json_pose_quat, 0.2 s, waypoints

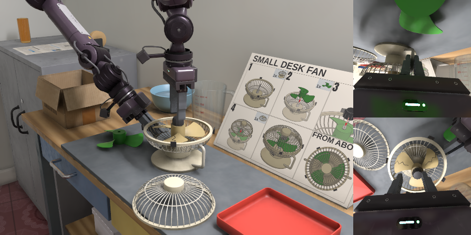R 525 -40 160, -1 0 -100, 15 99 0, 47. L 514 72 62, 50 -50 -70, 70 71 -1, 8. Base. Camera 141 -818 483, 41 84 -36, 90 -44 0
{"right": {"position": [0.525, -0.040, 0.160], "rotation": [0.004, -0.073, -0.997, 0.000], "gripper": 0.047}, "left": {"position": [0.514, 0.072, 0.062], "rotation": [0.354, 0.347, 0.855, -0.150], "gripper": 0.008}, "base": [0.000, 0.000, 0.000]}

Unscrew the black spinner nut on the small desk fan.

{"right": {"position": [0.534, -0.025, 0.158], "rotation": [0.000, -0.108, -0.994, 0.001]}, "left": {"position": [0.514, 0.070, 0.061], "rotation": [0.354, 0.351, 0.855, -0.145], "gripper": 0.000}}
